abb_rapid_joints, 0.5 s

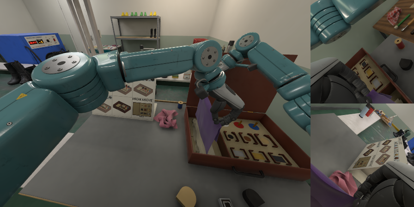R joints 98 32 -62 49 105 -94 -59, 602 -241 231, 0 0 -100, 17 98 0, 0, tips 16 45 122, 21 57 125, 4 61 124. L joints 113 -11 -88 67 118 -60 -24, 403 -211 231, 1 0 -100, 16 99 0, 0, tips 16 -43 122, 20 -57 125, 4 -57 125. Torso joints 291. Base. Head 0 37. Camera 161 0 489, 80 0 -60, 0 -100 0
T_ROB_R: MoveAbsJ [98.4,32.5,-62.0,49.5,104.5,-94.0,-58.8], vmax, fine, tool0;
T_ROB_R: g_MoveTo 0.0;
T_ROB_R: Set_thumb [15.9,44.9,121.9];
T_ROB_R: Set_index [21.2,57.4,124.8];
T_ROB_R: Set_middle [4.2,61.3,123.6];
T_ROB_L: MoveAbsJ [113.4,-11.0,-88.4,66.6,118.0,-60.3,-23.8], vmax, fine, tool0;
T_ROB_L: g_MoveTo 0.0;
T_ROB_L: Set_thumb [15.9,-42.9,122.2];
T_ROB_L: Set_index [20.3,-57.2,124.9];
T_ROB_L: Set_middle [4.4,-57.1,124.9];
Set_torso [291.0];
Set_base [0.0,0.0,0.0];
Set_head [0.1,37.2];

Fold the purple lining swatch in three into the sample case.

T_ROB_R: MoveAbsJ [96.3,33.5,-61.8,51.5,104.2,-92.6,-58.8], vmax, fine, tool0;
T_ROB_R: Set_thumb [17.0,51.0,119.6];
T_ROB_R: Set_index [20.5,49.2,121.8];
T_ROB_R: Set_middle [4.2,61.5,123.5];
T_ROB_L: MoveAbsJ [111.6,-11.3,-89.0,66.5,117.2,-59.5,-24.2], vmax, fine, tool0;
T_ROB_L: Set_thumb [16.1,-50.3,119.6];
T_ROB_L: Set_index [20.0,-49.0,121.9];
T_ROB_L: Set_middle [4.7,-53.8,123.5];
Set_head [0.2,37.1];
